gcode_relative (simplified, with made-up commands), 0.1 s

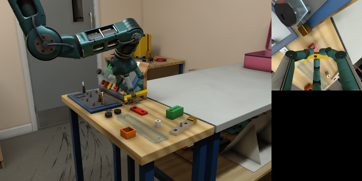R 480 1 924, 34 -1 -94, 45 -87 17, 21, tips 0 -18 151, 15 8 151, -19 11 152. Base. Camera 22 -719 1192, 52 80 -29, 84 -55 -1

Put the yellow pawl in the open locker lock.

G91 G1 X-6.2 Y4.1 Z2.4 A-2.8 B-3.3 C6.2 S6.0
